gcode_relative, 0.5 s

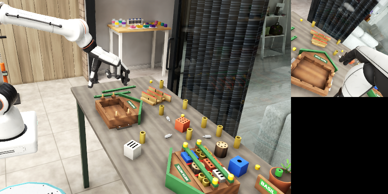R 534 -72 231, 0 0 -100, 100 0 0, 136, tips 21 -16 175, 33 148 177, 9 149 178, -14 57 96, -31 54 90. Base. Camera 280 -1188 720, 33 83 -44, 93 -35 4

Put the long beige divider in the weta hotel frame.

G91 G1 X-0.5 Y1.1 Z0.3
M100 (index) 1.0 -0.1 0.0
M100 (ring) -0.1 -0.1 -0.9
M100 (little) 1.1 -0.3 -2.5
M100 (base) 12.0 -33.2 0.9
